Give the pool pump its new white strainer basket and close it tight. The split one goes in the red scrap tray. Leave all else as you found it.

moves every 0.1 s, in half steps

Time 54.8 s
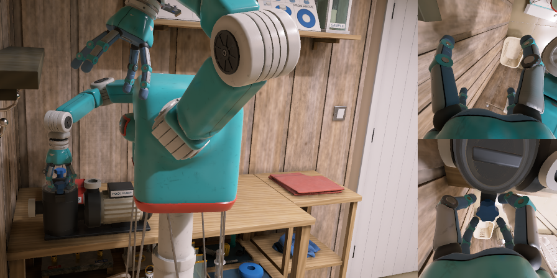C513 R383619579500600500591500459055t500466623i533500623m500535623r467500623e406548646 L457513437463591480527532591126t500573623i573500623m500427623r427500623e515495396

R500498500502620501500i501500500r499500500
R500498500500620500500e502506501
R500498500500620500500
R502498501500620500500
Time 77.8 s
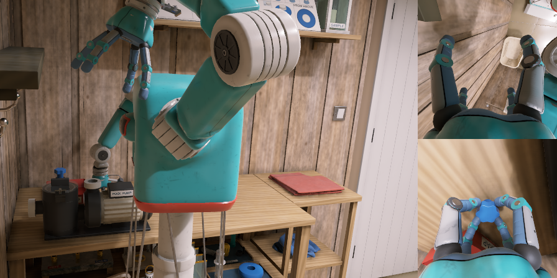C513 R399664651500600500415500447035t500475622i526500622m500524622r476500622e435550666 L457513438463591480527532591126t500573623i573500623m500427623r427500623e515495396

R500458500500502500500t500488501i512500501m500513501r487500501
R496432494503514503500i510500501m500511501
R490416487505530509500m500509501
R486410481507554514500t500497500
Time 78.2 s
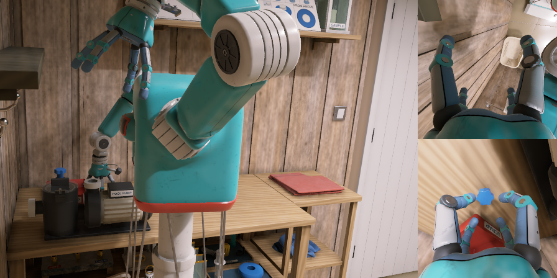C513 R398649650496600503408497461057t500465623i535500623m500535623r465500623e438540668 L457513437463591480527532591126t500573623i573500623m500427623r427500623e515495396

R483412478509574519500i502500500
R482414475505586524500t500499500
R479416472498590525500
R478414469492592520500m500501500
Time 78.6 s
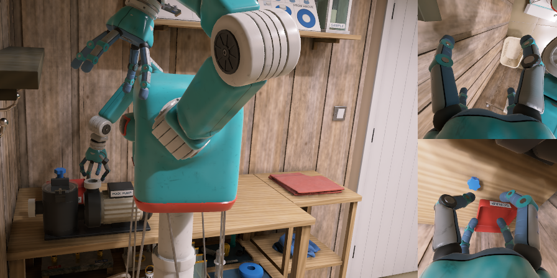C513 R393631644483598511405481523059t500464623i537500623m500536623r464500623e443528669 L457513437463591480527532591126t500573623i573500623m500427623r427500623e515495396

R474412468487596516500
R470416464481596514500
R465422455478596510500
R459436448478594502500
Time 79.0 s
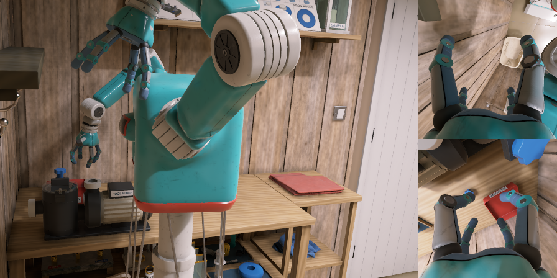C513 R386613635482598509446482582060t500463623i537500623m500537623r464500623e444521667 L457513437463591480527532591126t500573623i573500623m500427623r427500623e515495396

R452452443476590494500
R449460440479588489500e444536488
R449466440483582484500
R451480441489564485500
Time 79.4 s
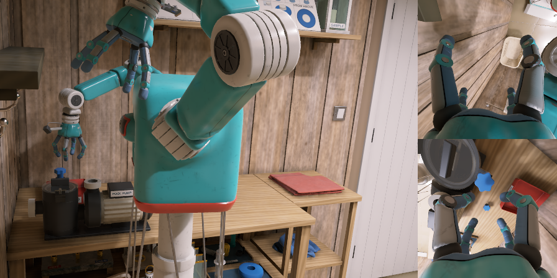C513 R376605622495600501504499600060t500463623i537500623m500537623r464500623e433528665 L457513437463591480527532591126t500573623i573500623m500427623r427500623e515495396

R457496447495544487500
R474512468497524492500
R492522488
R500518500500502500500
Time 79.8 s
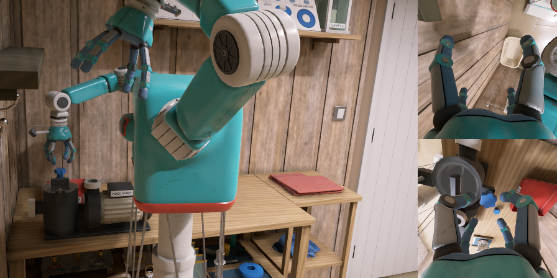C513 R371609615500600500519500598060t500463623i537500623m500537623r464500623e424535661 L456513437463591480527532591126t500573623i573500623m500427623r427500623e515495396

hold
hold
hold
R500510500499480502500t500502500i496500499m500497500r503500500
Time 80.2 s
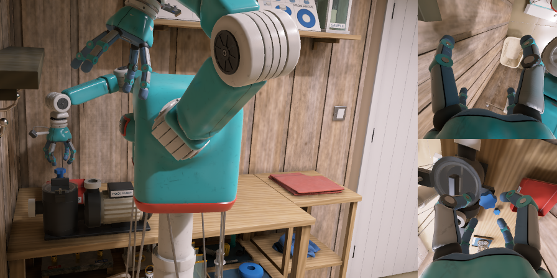C513 R371609616500600500518500598060t500464623i537500623m500537623r464500623e424536661 L456513437463591480527532591126t500573623i573500623m500427623r427500623e515495396

R502524501499464502500t500509498i486500496m500487497r513500497
R502534501500462500500t500503499i495500499m500496499r504500499
R502534501500470500500t500510497i486500496m500486496r514500496
R499528502500484500500t500497501i505500502m500505502r495500502
